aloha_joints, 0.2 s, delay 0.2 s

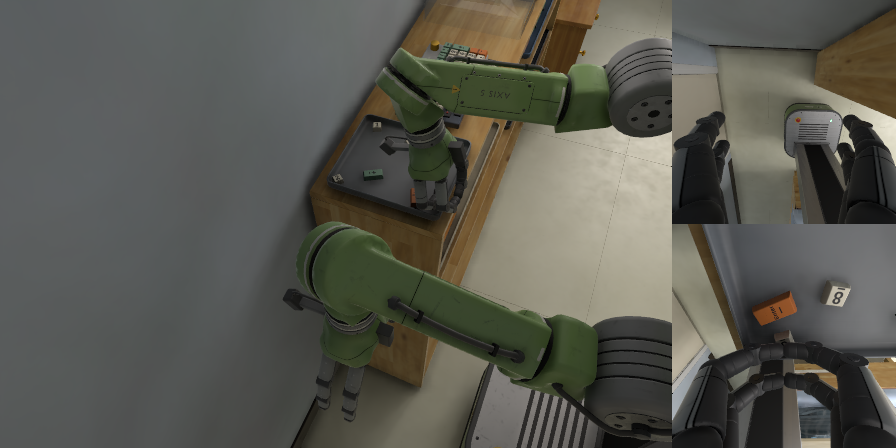R joints -15 -21 81 36 125 148 -133, 399 -89 19, -31 1 -95, -1 -100 0, 0, tips 18 -7 131, 18 6 131, -18 6 131, -18 -7 131. L joints 7 -32 72 73 119 149 -158, 419 242 63, 0 0 -100, 0 -100 0, 126, tips 18 74 147, 18 -74 147, -18 -74 147, -18 74 147. Torso joints 760. Base. Camera 284 452 749, 31 -48 -82, -90 -43 -9
[0.130, -0.565, 1.263, 1.276, 2.077, 2.600, -2.765, 1.00, 0.018, 0.074, 0.147, 0.018, -0.074, 0.147, -0.018, -0.074, 0.147, -0.018, 0.074, 0.147, -0.262, -0.373, 1.409, 0.633, 2.183, 2.587, -2.327, 0.00, 0.018, -0.007, 0.131, 0.018, 0.006, 0.131, -0.018, 0.006, 0.131, -0.018, -0.007, 0.131, 0.760, 0.000, 0.000, 0.000]

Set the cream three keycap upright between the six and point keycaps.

[0.130, -0.563, 1.262, 1.274, 2.077, 2.600, -2.765, 1.00, 0.018, 0.074, 0.147, 0.018, -0.074, 0.147, -0.018, -0.074, 0.147, -0.018, 0.074, 0.147, -0.251, -0.356, 1.391, 0.626, 2.189, 2.571, -2.335, 0.00, 0.018, -0.002, 0.128, 0.018, -0.003, 0.126, -0.018, -0.003, 0.125, -0.018, 0.002, 0.125, 0.760, 0.000, 0.000, 0.000]
